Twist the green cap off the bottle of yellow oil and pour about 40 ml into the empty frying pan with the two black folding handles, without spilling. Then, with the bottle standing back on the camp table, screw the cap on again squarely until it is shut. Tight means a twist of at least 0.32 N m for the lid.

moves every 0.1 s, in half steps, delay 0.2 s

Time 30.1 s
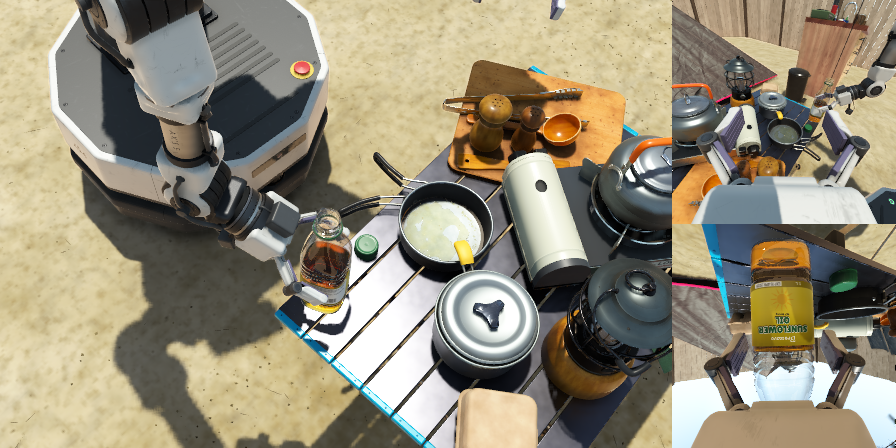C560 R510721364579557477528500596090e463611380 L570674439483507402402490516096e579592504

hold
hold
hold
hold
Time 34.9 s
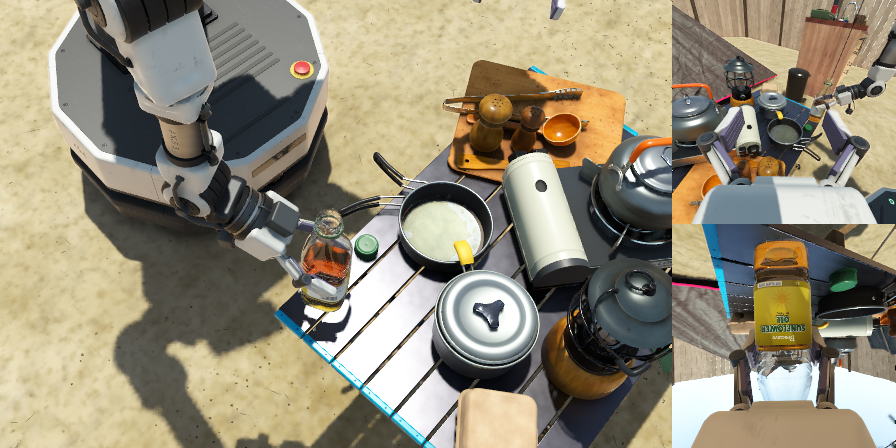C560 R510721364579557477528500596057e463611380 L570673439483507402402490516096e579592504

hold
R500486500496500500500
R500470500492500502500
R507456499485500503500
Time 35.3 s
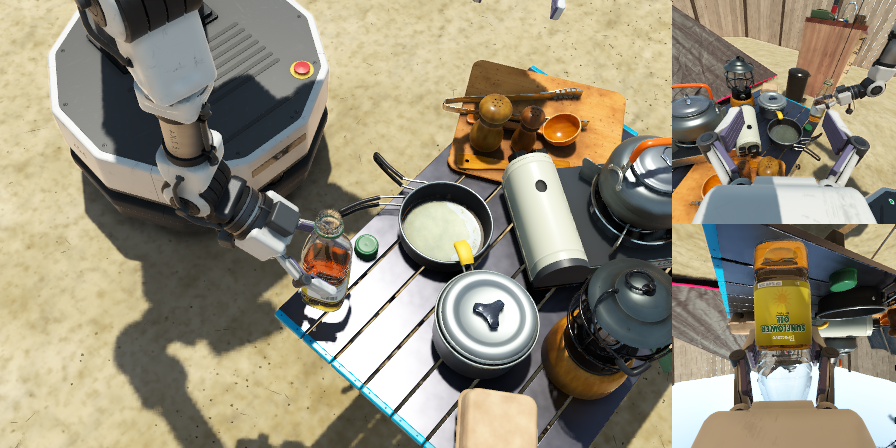C560 R510720364578557476528501596057e463610380 L570674439483507402402490516096e579592504

R515452502478502506500
R525466500470504508500
R532482500467506509500
R537494500467508509500
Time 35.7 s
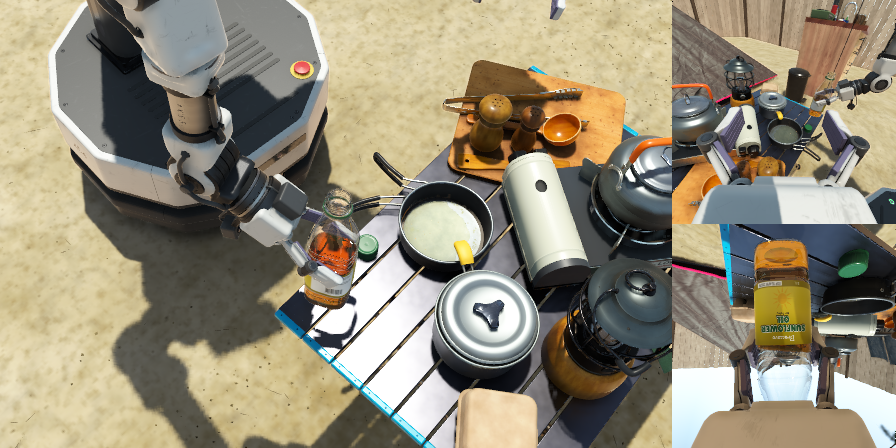C560 R513712364575557466529517594057e468603385 L570673439483507402402490516096e579592504

R539498499465508510500
R540500502464508512500
R540500502465508513500
R538498501467508514500
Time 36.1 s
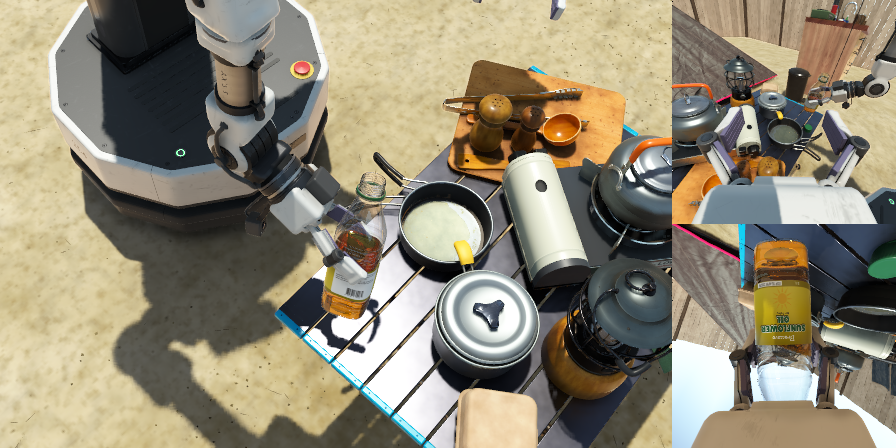C560 R521712363569551449531543585057e479605397 L570674439483507402402490516096e579592504

R538500501467506514500
R538500501465506513500
R538500501465506513500
R534502501467506514500
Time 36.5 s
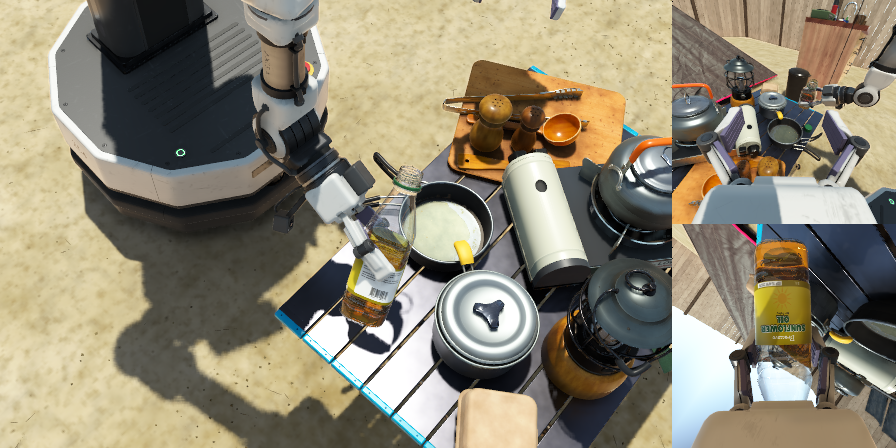C560 R530712363561543433530565570057e487611408 L570674439483507402402490516096e579592504

R528504500467506514500
R520506497467506514500
R515508494470504513500
R507508492473502512500
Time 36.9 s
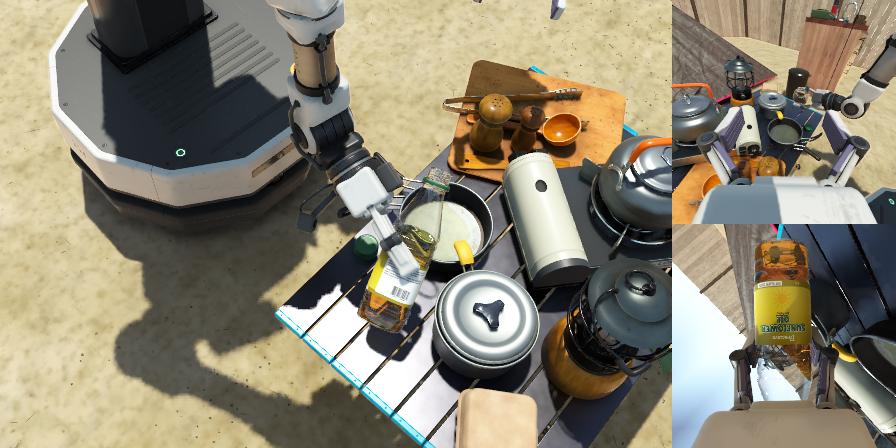C560 R536714362553532422524583550057e490620414 L570674439483507402402490516096e579592504

R498510492475500511500
R493510492478500511500
R493510492478500511500
R495508493482500508500
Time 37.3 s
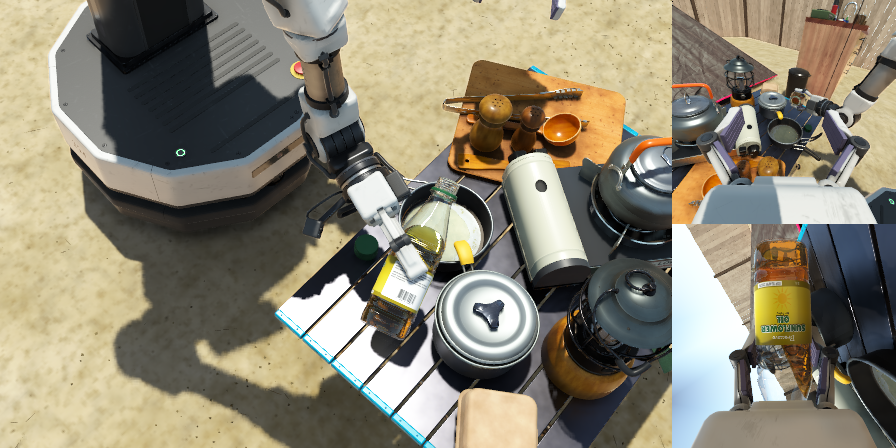C560 R537716360550521416517593533057e489629414 L570674439483507402402490516096e579592504

R496504495487500507500
R497500498
hold
hold
